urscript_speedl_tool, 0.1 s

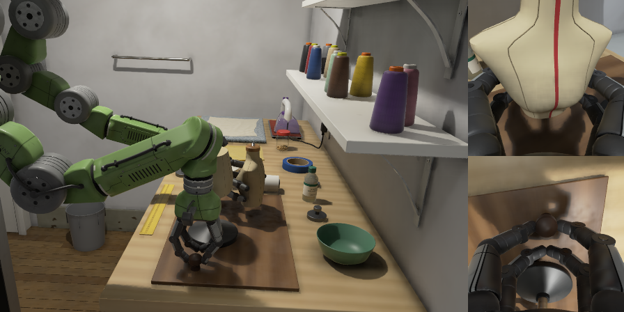R -61 467 704, 0 100 0, -99 0 14, 22, tips 18 -18 146, 18 20 146, -18 6 142, -18 -6 143. L 63 415 948, 84 28 -46, -48 -1 -88, 86, tips 18 53 147, 18 -49 146, -18 -45 146, -18 46 147. Base. Camera 1410, 1 33 94, 100 -4 0

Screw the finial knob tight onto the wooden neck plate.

speedl(in_tool([-0.031, -0.059, -0.093, 0.09, -0.04, -0.55]), a=5) # right
rq_move(241) # right
set_thumb([0.000, 0.000, 0.000]) # right
set_index([0.000, 0.013, 0.002]) # right
set_middle([0.000, 0.000, 0.000]) # right
set_ring([0.000, -0.012, 0.002]) # right
speedl(in_tool([0.000, 0.000, 0.000, 0.00, 0.00, 0.00]), a=5) # left
rq_move(112) # left
set_thumb([0.000, 0.000, 0.000]) # left
set_index([0.000, 0.000, 0.000]) # left
set_middle([0.000, 0.000, 0.000]) # left
set_ring([0.000, 0.000, 0.000]) # left
set_base([0.000, 0.000, 0.00])
